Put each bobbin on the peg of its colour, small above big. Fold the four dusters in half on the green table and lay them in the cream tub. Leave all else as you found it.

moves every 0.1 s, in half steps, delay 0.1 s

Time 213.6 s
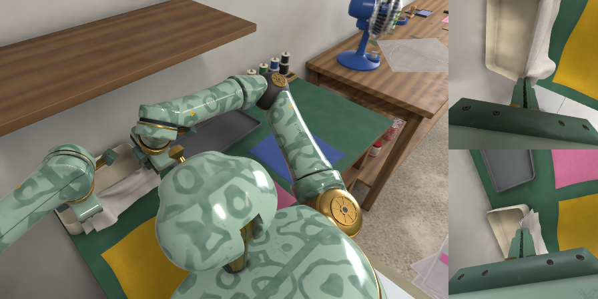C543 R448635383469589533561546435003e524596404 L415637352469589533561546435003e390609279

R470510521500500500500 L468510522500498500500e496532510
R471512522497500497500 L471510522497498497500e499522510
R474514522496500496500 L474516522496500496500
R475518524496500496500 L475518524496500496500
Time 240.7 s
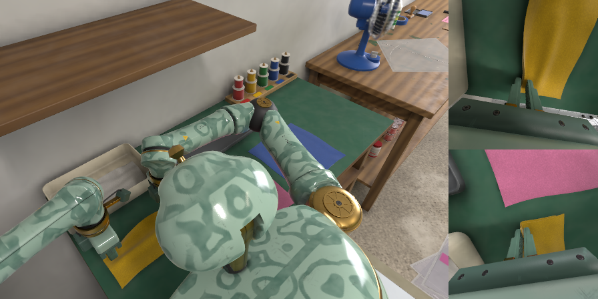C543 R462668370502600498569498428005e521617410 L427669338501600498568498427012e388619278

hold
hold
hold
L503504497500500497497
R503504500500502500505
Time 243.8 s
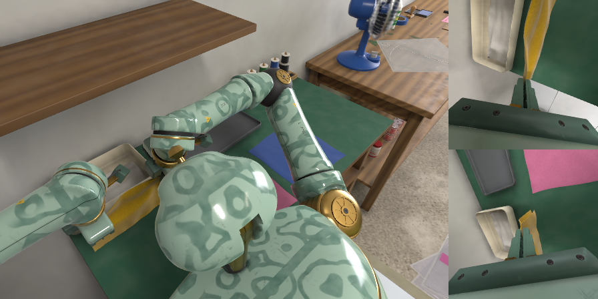C543 R459634370472591531563542434003e526592403 L426636338471591530563542434003e392596270

hold
hold
hold
hold
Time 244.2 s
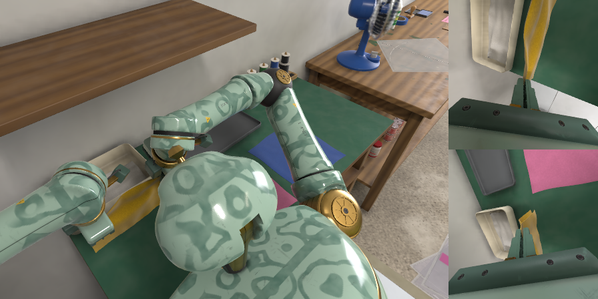C543 R459634370472591531563542434003e526592403 L426636338471591530563542434003e392596270

hold
hold
hold
hold
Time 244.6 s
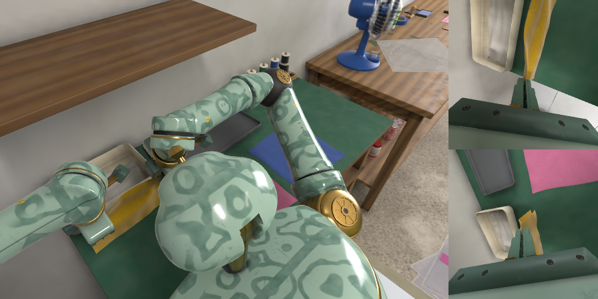C543 R459634370472591530563542434003e526592403 L426636338471591530563542434003e392596270

hold
R499498501 L499500501
R496498504 L494500503501500501500
R492500509501500501500 L490500507
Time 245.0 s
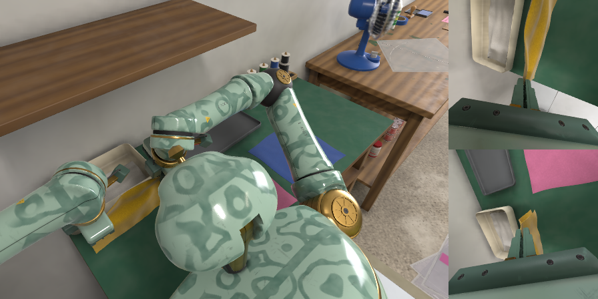C543 R459634370472591530563542434003e526592403 L426636338471591530563542434003e392596270

R488502513 L488500510501500501500
R481502518503500503500 L484500518501500501500
R477500522 L478500523503500503500
R474502525503500503500 L473500526503500503500
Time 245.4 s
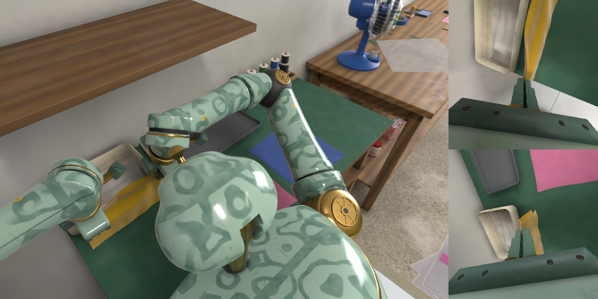C543 R456634374471590532562543435003e525593403 L422636341470590531562543435003e391598270

R473502526 L471502528503500503500
R471502528502500504500 L471500528503500503500
R471504528502500504500 L471500528503500503500
R470504529503498503500 L470502529504500504500
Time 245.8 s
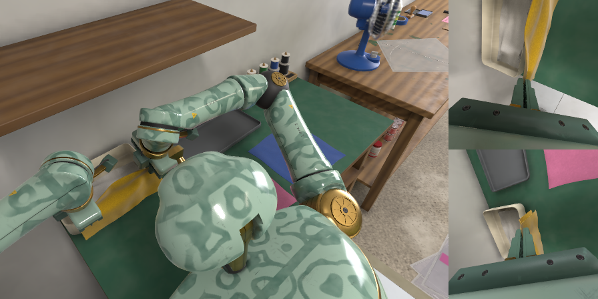C543 R450635379469590532561545435003e524594403 L416637347469590532562545435003e390601272

R471504528503498503500 L471504528
R471508528 L471506528
R473512526500500500500 L474508528500500500500
R474514525497500497500 L474512528497502497500
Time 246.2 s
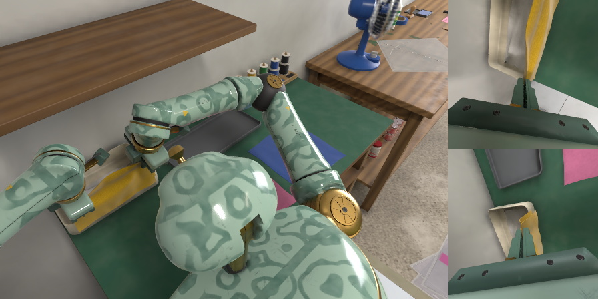C543 R444636385468589533561546436003e522596404 L410638353468589533561546436003e390605275

R475514524496500496500 L475514526496502496500
R477516525494500495500 L477516525496500496500
R477518525494500495500 L477518525494500495500
R478520523494500495500 L477518525494500495500
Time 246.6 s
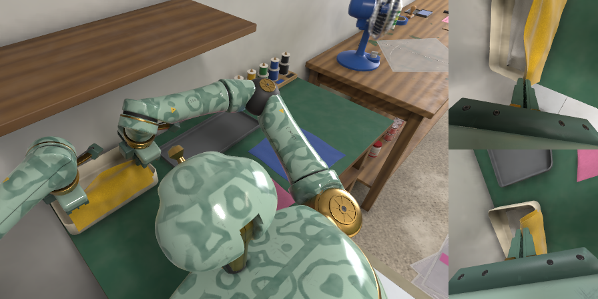C543 R438640391472591530563541434003e519599404 L405642358471591530562542434003e390609278

R478520523494500495500 L477518525496500493500
R478520523494500495500 L478520523494500495500
R478522521494500495500 L480522522494500495500
R481526520493500493500 L481524520493500493500
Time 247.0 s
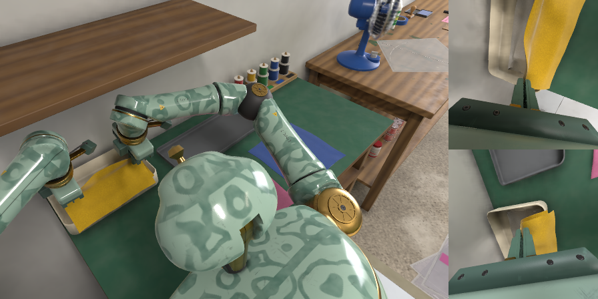C543 R433644396476594525565535432003e515602403 L400646363475594525564535432003e390612283

R482526519491500492500 L481526520491500492500
R484528518490500490500 L482528519491500492500
R485530516490500490500 L484528518490500490500
R485530516490500490500 L485528516490500490500
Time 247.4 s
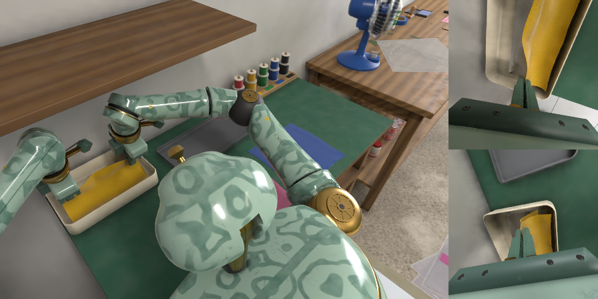C543 R430651400482597519567526430003e510605401 L396652368481596519566527430003e392616287

R485528516490500490500 L484528518490500490500
R485528516490500490500 L484530518490500490500
R482528516491500492500 L482528519491498492500
R484526518493500493500 L485524519493498493500
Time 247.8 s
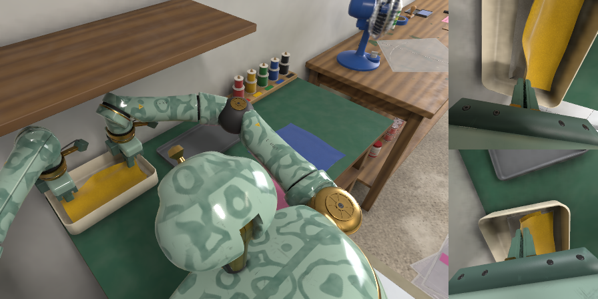C543 R426657404489599511568515429003e504609398 L392659371489599511568516428003e394619294

R485522516494502495500 L485522516494500495500
R488516513494502495500 L486516515494500495500
R490512510496500496500 L489512512496500496500
R495506506 L493508507
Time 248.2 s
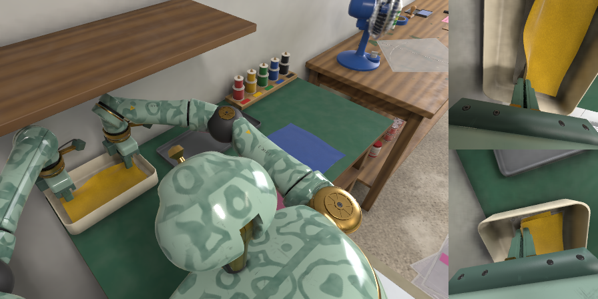C543 R423662407494600506568508428003e498612394 L389663375494600506569509428003e398621300

R497502503499500499500 L497504503499500499500
R499500501
hold
L500498500
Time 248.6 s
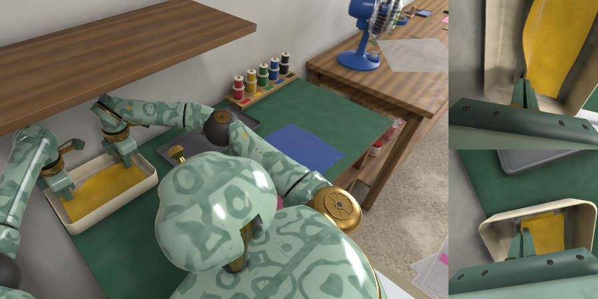C543 R422663408495600505569507428003e495614392 L388665375495600505569507428003e399622302

R501498499
hold
R500498500500500500540 L501498499500500500540
R499498501500500500540 L499498501500500500540
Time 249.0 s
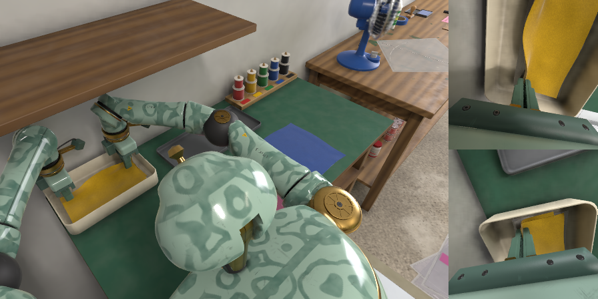C543 R422663408495600505569507428004e495614392 L388664376495600505569507428003e399622302

R497496503500500500533 L496496504500500500540
L497496503500500500518
hold
hold
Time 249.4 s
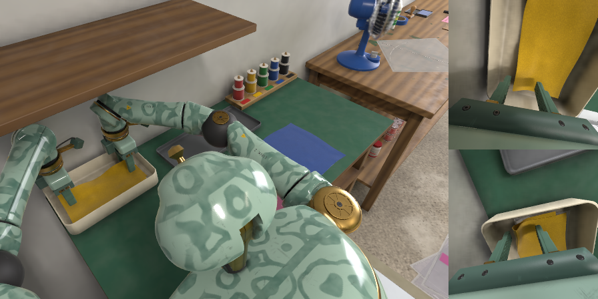C543 R422663409495600505569507428050e495614391 L387664376495600505569507428050e400622303

R500498500
hold
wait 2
R501492499500500500495 L501492499501500501495
R503484497501500501500 L503484497
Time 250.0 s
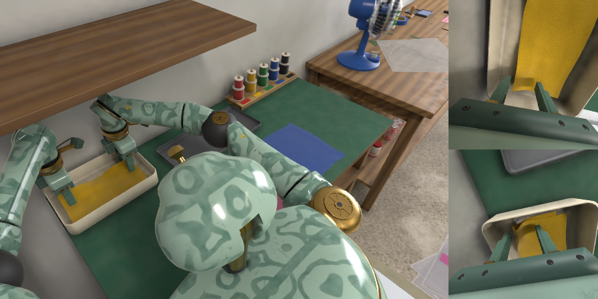C543 R421663409495600505569507428050e494614391 L387664376495600505569507428050e400622303

R504470496503500500495 L504470496501500501495
R507458493504500501500 L507458493501500501500
R512444487503500503500 L514446485503500503500
R523440481503500503500 L523440478503502503500
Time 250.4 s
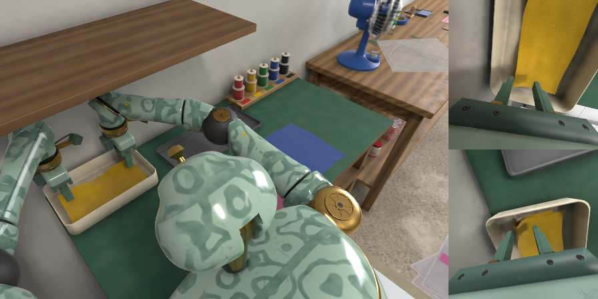C543 R422657408495600506569508428040e495610391 L388659376494600506569508428040e400619302

R541454467e542474531 L540454466
R554476457499500499500 L554476454499500499500
R561492453 L559494448496500496500
R563498450496500496500 L560498447
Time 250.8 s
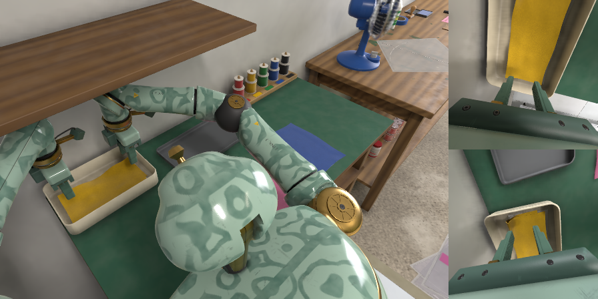C543 R429648402493599508569510428040e504605396 L395650370493599508568511428040e396613295

R565498448 L563500447497500497500
R563500450496500496500 L563500447496500496500
R562500448 L562502448
R562500448496500496500 L562502448496500496500e491494475
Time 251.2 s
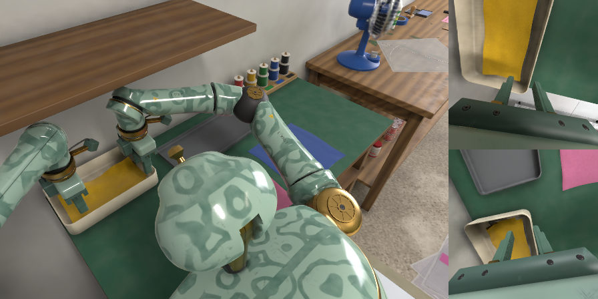C543 R442648392495600506569508428040e514604403 L408650359494600506568508427040e393610288

R562502448 L560504447
R562506448496500496500 L560508447496500496500
R560510447 L560510447
R559512448496500496500 L560512447496500496500
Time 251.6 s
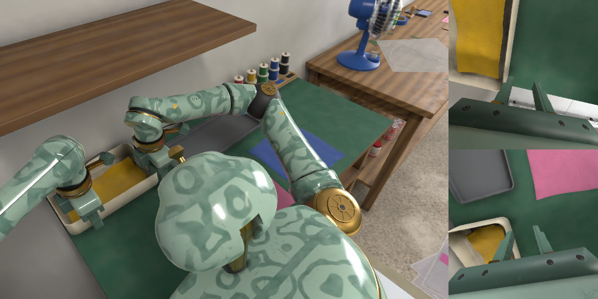C543 R455649381496600504569506428040e522604407 L420651349496600504568506427040e391609282

R559512448 L558514447
R558512447496500496500 L558514447496500496500
R559512446 L558514447
R558512447497500497500e510520510 L556514448497500497500
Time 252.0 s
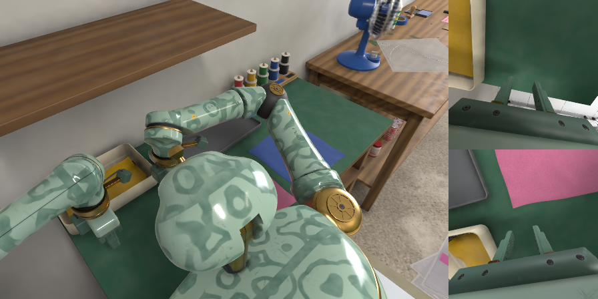C543 R466651371498600503569503428040e526606409 L432653338498600502568503427040e391607279

R549512456497500497500e506522508 L549512456497500497500
R540508466496500496500 L540508463
R527506476 L527506476497500497500
R518502484 L516502485
